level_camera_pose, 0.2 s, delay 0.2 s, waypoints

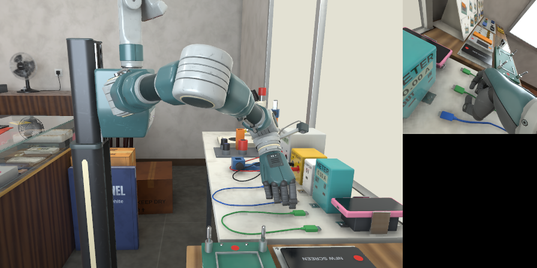R 223 336 666, 21 98 0, -2 0 -100, 8, tips 18 31 107, 18 63 108, 7 44 74, -10 40 66, -21 39 60. Base. Camera 358, 0 22 97, 100 -1 0
R556584417521598500498500400008t500500500i500500500m500500500r500500500l500500500 B500500500

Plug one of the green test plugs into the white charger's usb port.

R556586415521598500499500400008i500499500m500499500r501500498 B501500501
